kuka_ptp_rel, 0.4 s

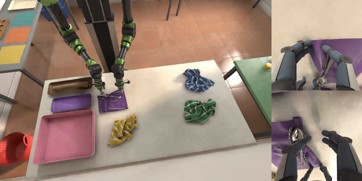R joints -31 -10 93 -25 -50 -138, 412 -63 26, 0 0 -100, -100 0 0, 28, tips 0 -23 146, 12 22 147, -12 22 147. L joints -23 -11 92 -21 -45 -147, 428 104 17, 0 0 -100, 100 1 0, 28, tips 0 23 145, 12 -22 146, -12 -22 146. Torso joints 765. Base. Camera 960 175 1057, -44 5 -90, 14 99 -1

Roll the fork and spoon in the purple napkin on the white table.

R: PTP_REL {A1 0.03, A2 0.03, A3 -0.01, A4 0.04, A5 -0.01, A6 -0.05}
R: GRIP(28.5)
L: PTP_REL {A1 -0.02, A2 0.20, A3 -0.48, A4 -0.11, A5 0.25, A6 0.17}
L: GRIP(24.9)
L: SET_thumb({thumb_x 0.0, thumb_y -3.2, thumb_z 0.0})
L: SET_index({index_x 0.0, index_y 3.1, index_z -0.2})
L: SET_middle({middle_x 0.0, middle_y 2.3, middle_z -0.4})
